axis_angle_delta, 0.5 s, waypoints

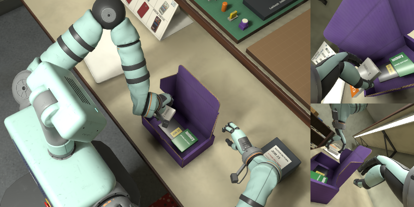R 491 -146 181, 10 61 -79, 26 75 61, 22, tips 13 22 104, 17 57 106, 4 56 106. L 392 65 146, 0 2 -100, -93 -36 0, 51, tips 13 -7 105, 18 -70 105, 3 -70 105. Base. Camera -35 -471 1312, 31 42 -85, 81 -59 0

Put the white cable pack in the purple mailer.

right position: -0.7 5.9 10.5; rotation: -0.28 0.24 -0.93 42.5; gripper: 2.2; thumb: 0.0 0.1 0.0; index: 0.0 0.0 0.0; middle: 0.0 0.0 0.0
left position: 3.2 -1.7 -9.9; rotation: -0.04 0.02 -1.00 18.3; gripper: 3.6; thumb: 0.0 -1.2 -0.1; index: 0.0 0.8 -0.1; middle: 0.0 0.5 -0.1
base: 0.0 0.0 0.0
